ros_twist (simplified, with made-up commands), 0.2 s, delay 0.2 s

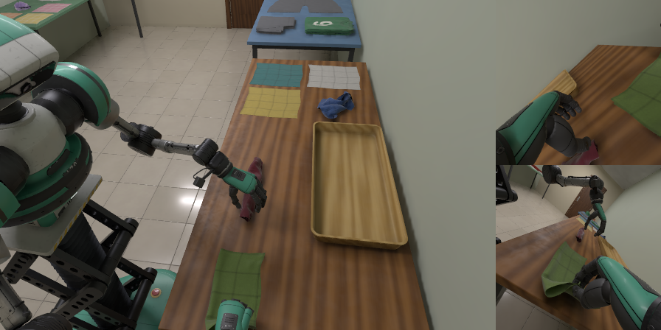R 526 -178 834, 0 30 -96, -1 95 30, 0, tips 16 46 121, 21 58 125, 4 57 124, -13 54 122, -28 55 109. L 520 155 891, 13 -2 -99, -98 17 -14, 50, tips 15 -14 124, 21 -79 125, 4 -79 125, -13 -79 122, -28 -82 109. Base. Camera 654 -532 1680, -14 74 -66, 99 15 -3

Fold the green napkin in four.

right_twist: {linear: {x: -0.003, y: 0.062, z: 0.051}, angular: {x: -0.05, y: -0.03, z: 0.00}}
right_gripper: {position: 0.000}
right_thumb: {thumb_x: 0.000, thumb_y: 0.000, thumb_z: 0.000}
right_index: {index_x: 0.000, index_y: 0.000, index_z: 0.000}
right_middle: {middle_x: 0.000, middle_y: 0.000, middle_z: 0.000}
right_ring: {ring_x: 0.000, ring_y: 0.000, ring_z: 0.000}
right_little: {little_x: 0.000, little_y: 0.000, little_z: 0.000}
left_twist: {linear: {x: 0.000, y: 0.000, z: 0.000}, angular: {x: 0.00, y: 0.00, z: 0.00}}
left_gripper: {position: 0.050}
left_thumb: {thumb_x: 0.000, thumb_y: 0.000, thumb_z: 0.000}
left_index: {index_x: 0.000, index_y: 0.000, index_z: 0.000}
left_middle: {middle_x: 0.000, middle_y: 0.000, middle_z: 0.000}
left_ring: {ring_x: 0.000, ring_y: 0.000, ring_z: 0.000}
left_little: {little_x: 0.000, little_y: 0.000, little_z: 0.000}
cmd_vel: {linear: {x: 0.000, y: 0.000}, angular: {z: 0.00}}
